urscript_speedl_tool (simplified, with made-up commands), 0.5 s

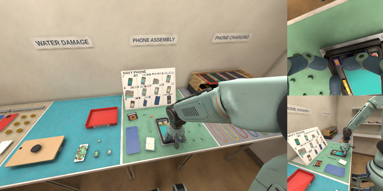R 181 555 278, 15 99 4, -75 9 66, 26, tips 0 -21 132, 18 11 132, -18 10 133. Base. Camera 576, 0 64 77, 100 0 0

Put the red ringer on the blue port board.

speedl(in_tool([0.001, 0.001, 0.011, 0.00, -0.03, 0.00]), a=5)
rq_move(209)
set_thumb([0.000, 0.000, 0.000])
set_index([0.000, 0.000, 0.000])
set_middle([0.000, 0.000, 0.000])
set_base([0.000, 0.000, 0.000])
